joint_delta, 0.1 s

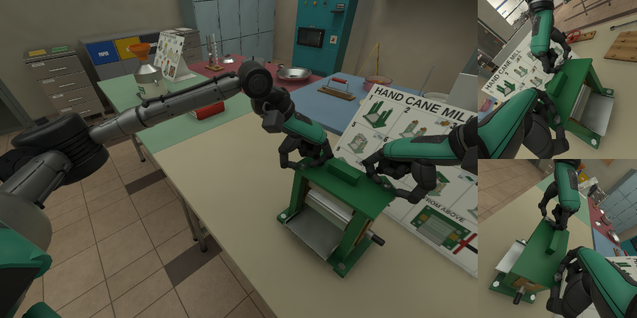R joints 87 51 -74 109 86 -64 1, 494 -85 991, -1 -1 -100, 56 83 -2, 14, tips 17 27 107, 17 67 108, 7 44 66, -10 42 58, -22 41 53. L joints 82 48 -69 106 89 -66 -9, 497 76 990, 0 0 -100, -45 89 0, 14, tips 18 -27 107, 17 -67 108, 6 -45 65, -10 -42 58, -22 -41 52. Torso joints 244. Base. Head 26 33. Camera 134 39 1306, 68 36 -64, 43 -90 -5

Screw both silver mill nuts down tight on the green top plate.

R477438538367685416115499t500500499i500500499m500499507r500498506l500498504 L520512467596288471903499t499500499i499499500m500501507r500501505l501501503 B500500500
